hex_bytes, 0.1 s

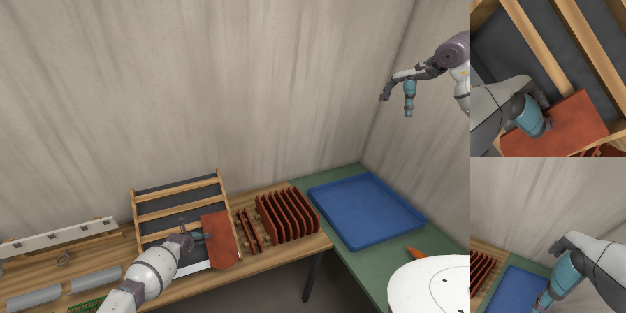R 604 418 834, 0 100 0, -13 0 99, 119, tips 21 -14 152, 30 130 154, 6 130 155. L -199 1037 688, 72 48 49, 64 -74 -21, 8, tips 20 -44 151, 28 -73 156, 4 -72 157. Base. Camera 1182, -3 61 79, 100 5 0

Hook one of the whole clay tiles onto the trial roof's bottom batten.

8008008008008008000008008008008008008008008008007D581281A85680C7FFEDD7F980F7FF7F37F57F87FF7EF80B800800800
